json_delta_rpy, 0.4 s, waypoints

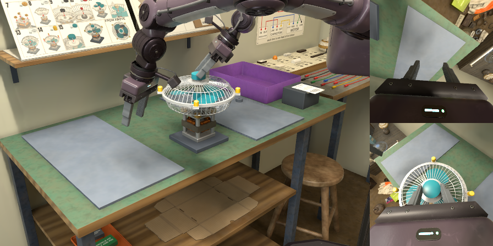R 520 38 249, 59 25 -77, 39 -92 0, 46. L 609 337 198, 29 -2 -96, 9 100 0, 60. Base. Camera 144 1151 589, 33 -85 -41, -93 -36 -1

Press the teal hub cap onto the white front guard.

{"right": {"position": {"x": -0.7, "y": -0.2, "z": -12.0}, "grip": 0.33}, "left": {"position": {"x": 0.0, "y": -0.3, "z": 0.0}}}
